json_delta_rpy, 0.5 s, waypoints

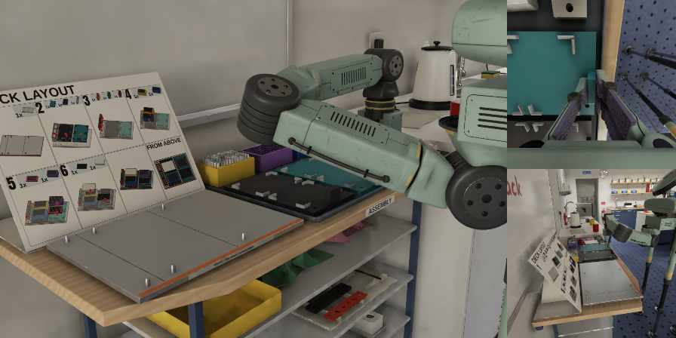R 515 -184 35, 0 0 -100, -100 -1 0, 12. Base. Camera -72 829 403, 66 -69 -29, -73 -69 -2

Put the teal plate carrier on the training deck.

{"arm": {"position": {"x": 0.5, "y": 37.8, "z": 66.1}, "rotation": {"roll": 0.2, "pitch": -0.8, "yaw": -0.1}, "grip": 0.05}}
